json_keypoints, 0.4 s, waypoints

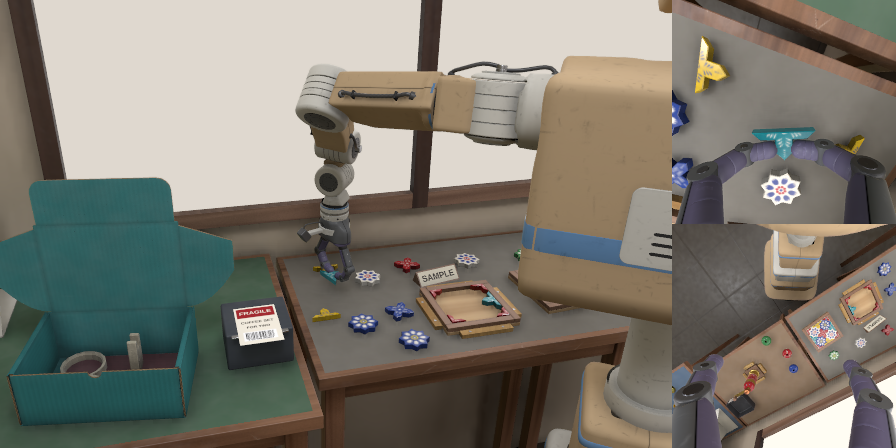R 343 -53 512, 0 0 -100, 0 100 0, 126, tips 0 -74 146, 0 74 147. L 234 614 34, 0 0 -100, 54 84 0, 12, tips 0 15 129, 0 -14 130. Base. Camera -889 173 732, 84 33 -43, 37 -93 1
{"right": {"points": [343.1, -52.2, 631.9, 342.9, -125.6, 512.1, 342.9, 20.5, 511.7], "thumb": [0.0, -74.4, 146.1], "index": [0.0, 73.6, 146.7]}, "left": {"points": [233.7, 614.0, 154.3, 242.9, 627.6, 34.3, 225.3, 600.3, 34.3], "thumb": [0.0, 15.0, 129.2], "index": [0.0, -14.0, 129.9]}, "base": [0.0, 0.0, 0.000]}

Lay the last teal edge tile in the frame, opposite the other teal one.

{"right": {"points": [343.2, -52.7, 631.7, 343.1, -125.9, 511.8, 343.1, 20.2, 511.6]}, "left": {"points": [239.0, 480.3, 170.1, 245.6, 487.8, 50.1, 231.6, 473.4, 50.1], "thumb": [0.0, 10.8, 126.9], "index": [0.0, -7.1, 126.8]}, "base": [0.1, 0.1, 0.000]}
